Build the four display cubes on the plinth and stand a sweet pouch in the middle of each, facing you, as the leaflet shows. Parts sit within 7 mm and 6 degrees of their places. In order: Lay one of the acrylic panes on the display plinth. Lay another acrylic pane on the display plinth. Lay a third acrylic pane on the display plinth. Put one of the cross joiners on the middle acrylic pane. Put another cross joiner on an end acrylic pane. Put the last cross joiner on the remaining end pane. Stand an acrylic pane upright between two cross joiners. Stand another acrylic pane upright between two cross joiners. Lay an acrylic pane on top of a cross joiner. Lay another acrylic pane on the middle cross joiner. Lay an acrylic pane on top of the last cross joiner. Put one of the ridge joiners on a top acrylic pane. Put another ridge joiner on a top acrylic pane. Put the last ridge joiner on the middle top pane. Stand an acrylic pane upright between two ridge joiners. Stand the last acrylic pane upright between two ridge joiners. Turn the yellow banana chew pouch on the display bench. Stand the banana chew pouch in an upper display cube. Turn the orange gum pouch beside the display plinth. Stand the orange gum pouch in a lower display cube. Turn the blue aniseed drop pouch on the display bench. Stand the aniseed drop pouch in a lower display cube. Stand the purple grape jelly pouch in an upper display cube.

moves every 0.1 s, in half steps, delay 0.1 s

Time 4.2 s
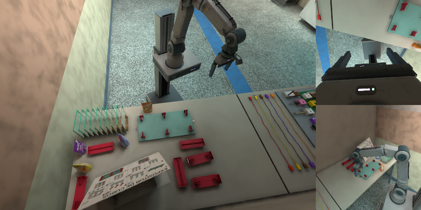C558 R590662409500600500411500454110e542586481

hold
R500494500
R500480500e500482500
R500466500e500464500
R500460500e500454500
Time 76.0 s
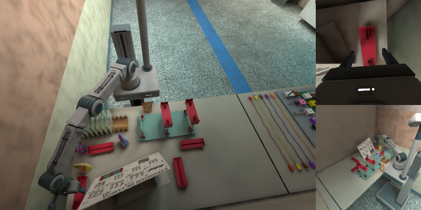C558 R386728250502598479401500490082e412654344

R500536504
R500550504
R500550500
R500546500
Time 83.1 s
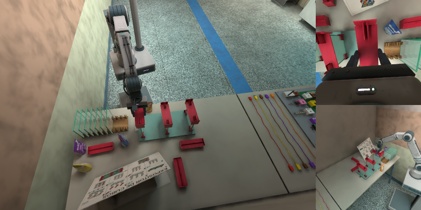C558 R470692351503598479401500486055e448594439

R500524500
hold
R497500499
hold
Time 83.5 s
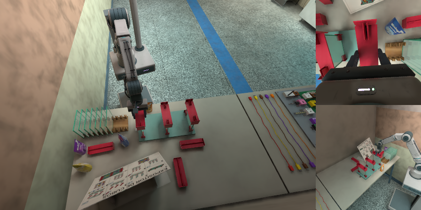C558 R470697350503598479401500486055e449596437

hold
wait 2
R498502504
R497504506
R499506505
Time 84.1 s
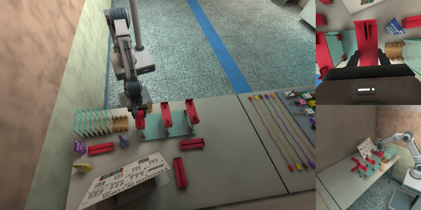C558 R469698351503598479401500486055e448596437

R499506503
R500510500
R500510500
R500510500
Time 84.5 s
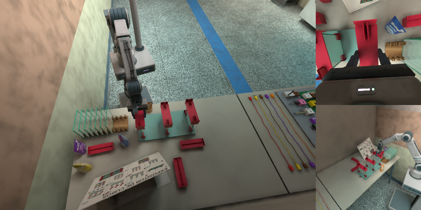C558 R469699351503598479401500486055e449596436

R500510500
R500512500
R501512502
R501512502
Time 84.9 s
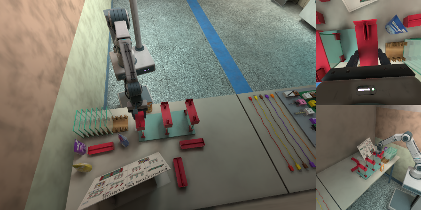C558 R469701351503598479401500486055e449597435

R500512500
R500512500
R500512500
R500510500
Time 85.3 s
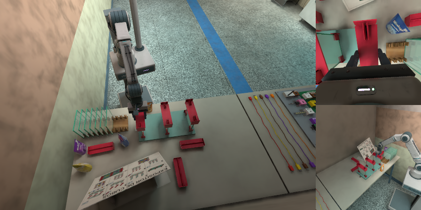C558 R469704351503598479401500486055e449598434

hold
hold
R498502501500500500521
hold
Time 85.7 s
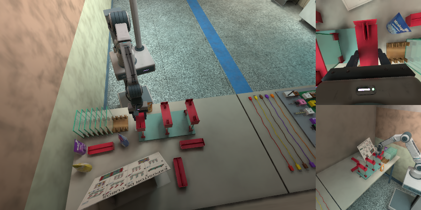C558 R469705351503598479401500486056e449598434

hold
hold
R499494498
R499474498
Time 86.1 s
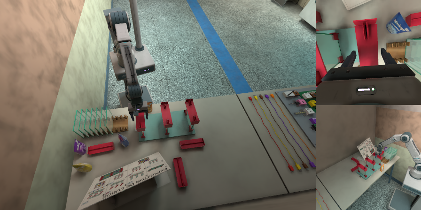C558 R469706352503598479401500486076e449598434

R500450500
R498438501
R492438502503500501460
R467448503504500502460
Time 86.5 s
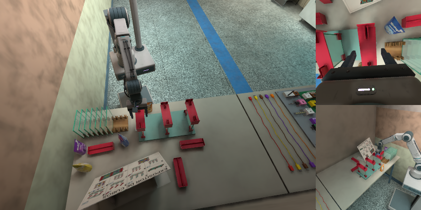C558 R469696352503598479401500486076e448595437

R439460506505500501460
R407476511510500501476
R384488512513502502500
R371500513514500501500
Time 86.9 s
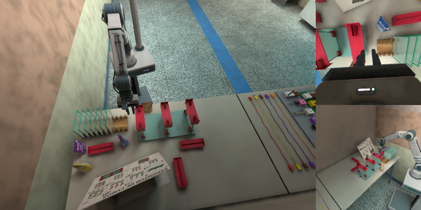C558 R454688353502599484401499486020e443592440

R369508514514500501500
R372518515515500503500
R378528513515500503500
R399538510513500502500
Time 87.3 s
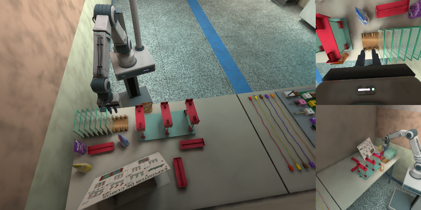C558 R428690356501600495401500486020e433592438

R422544509
R455546506503500501500
R481542504
R497526499
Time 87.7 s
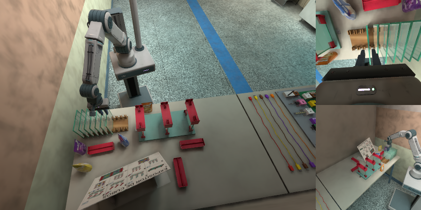C558 R414699357500600500401500486020e426596433

hold
hold
R500500500
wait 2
R498500501
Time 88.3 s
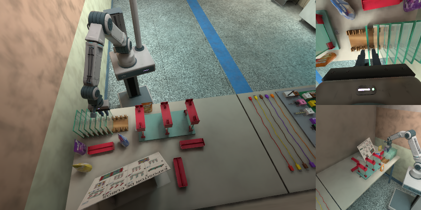C558 R414702357500600499401500486020e426597432

hold
R500502500
R501514502502500499500
R501530506
R499540505503500501500
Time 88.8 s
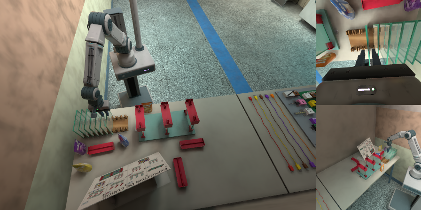C558 R414704357501600500401501486020e426598431

R499540503
R500536500
R502528499
R500514500
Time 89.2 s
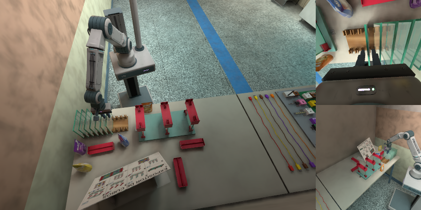C558 R414712358500600501401500486020e425601428

hold
hold
R500500500500500500480
hold
hold
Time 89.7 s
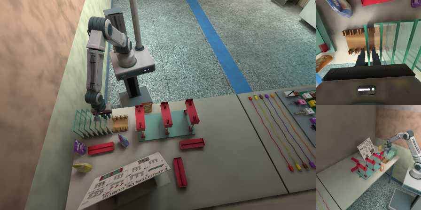C558 R414713358500600501401500486018e425601427

hold
hold
hold
R500474500
R502446499
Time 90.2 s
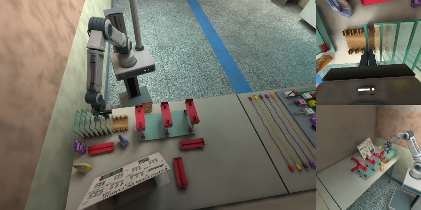C558 R414713358500600501401500486003e425602427

R503420501497500499500
R509412504
R528404512494498501500
R550402522488496507500
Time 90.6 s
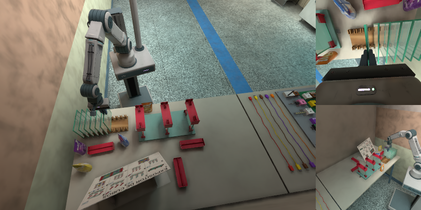C558 R415696358500600500401500486003e426596433

R574408528484492521500
R591422528482486536500
R604440523477476548500
R609450520475466552500
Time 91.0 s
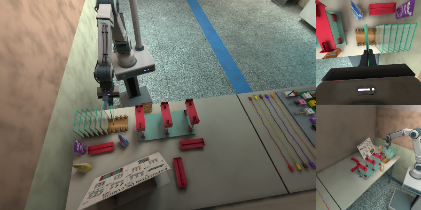C558 R433678364478596484406475477003e439584453

R617458518473460548500
R620464516472456544500
R624472513470454540500
R626478514469452539500
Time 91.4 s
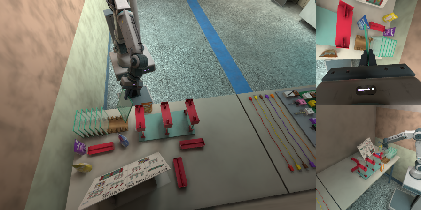C558 R455671367460582459426444461003e446582462

R629484515466452534500
R634492515463452531500
R635500516462452529500
R636510515458452527500
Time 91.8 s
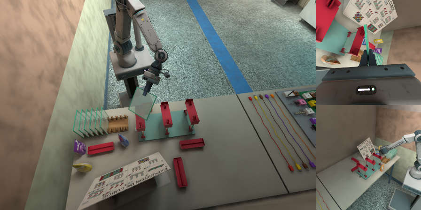C558 R482668371462558428457420459003e455583467

R634520515456452523500
R632532516455452522500
R626548514457454521500
R619562509458456520500
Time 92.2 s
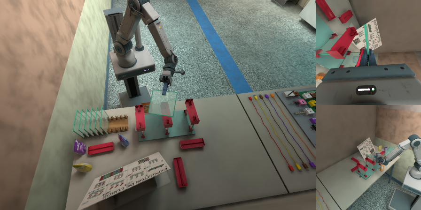C558 R512675375487522403486403479003e477593465

R598572501465458516500
R574574492471464514500
R542562480482476508500
R518546476490488506500
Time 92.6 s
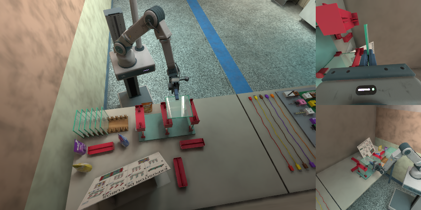C558 R528688374509503400499400497003e492606461

R502524480
hold
R499500498500500500500
hold
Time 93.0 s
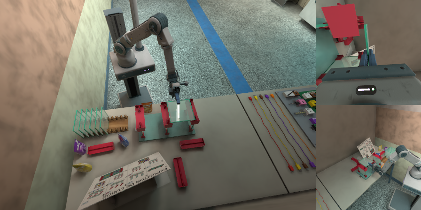C558 R530693371512500401500400500003e497613457

hold
hold
hold
R497498499
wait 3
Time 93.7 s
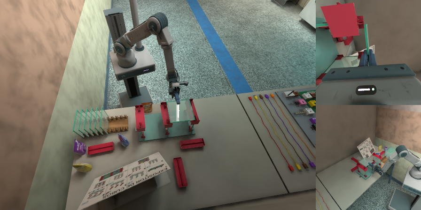C558 R529693371513501401500400499003e497612457

hold
R497500502
R494504506
R494506506499498498500
R499506503
R500508500500500500500
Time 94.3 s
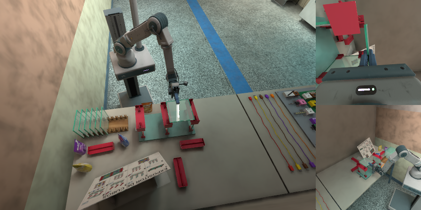C558 R529694372513500401500400500003e497613457

R500510500
R500510500
R500510500
R500512500
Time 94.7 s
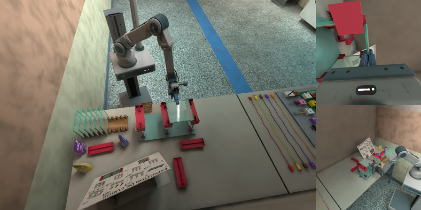C558 R529696372513501401500400499003e498614456

R498512501
R499512498
R499510498
R500512500
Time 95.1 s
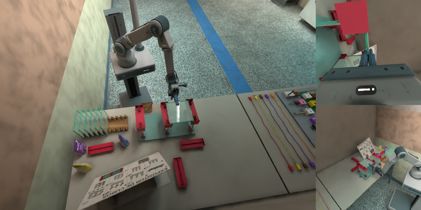C558 R529698372513501401500400499003e499616456

R498512501
R498512501
R500508500
hold
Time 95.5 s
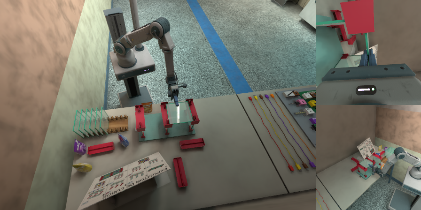C558 R528701372513501401500400499003e500618455

R500500500
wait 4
R501500502
hold
hold
hold
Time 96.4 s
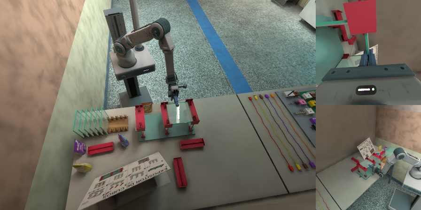C558 R529701372513501401500400499003e501619455

hold
R500500500500500500516
hold
hold
hold
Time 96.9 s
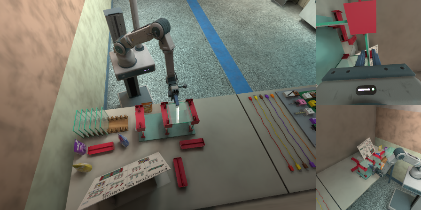C558 R529701372513501401500400499019e501619455

R498500508
R495500531
R492498553
R491496563502502499500
R487486556508504498500
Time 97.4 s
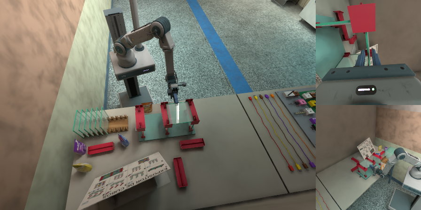C558 R528701378513501401500400499019e501617457

R476466537515510494500
R456442516524518490500
R429428497537528483500
R408428484547534477500
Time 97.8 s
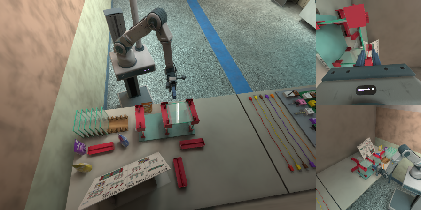C558 R523695386506510401496401489019e493606463

R391442476550538471500
R382460472551542468500
R377476468548544467500
R373484465545544467500
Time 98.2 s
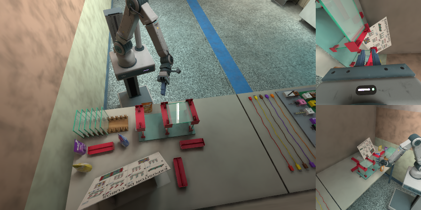C558 R501683382486544411471413461019e467587467

R371492462541544467500
R372498459534544466500
R373504461529542467500
R373506461525542467500
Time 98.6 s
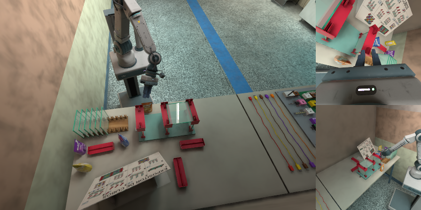C558 R475680374476572435438437453019e451581468

R374504462521540465500
R374504462517538465500
R376502461513536462500
R377504463508534463500
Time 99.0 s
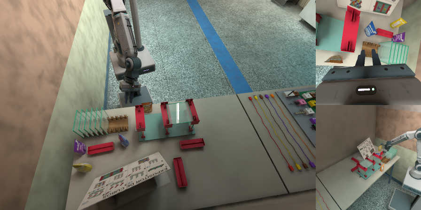C558 R449681366480586453414462467019e441581463

R377506463505528465500
R379514464500520468500
R385530465494510474500
R397546470489502481500
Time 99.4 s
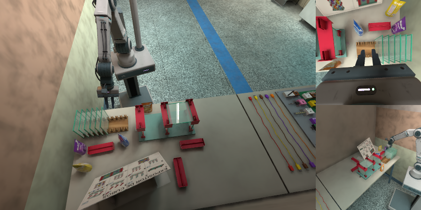C558 R421683357496591459402489486019e426584455

R421558476486498485500
R447564485487498486500
R473562493492500491500
R492550498495500496500
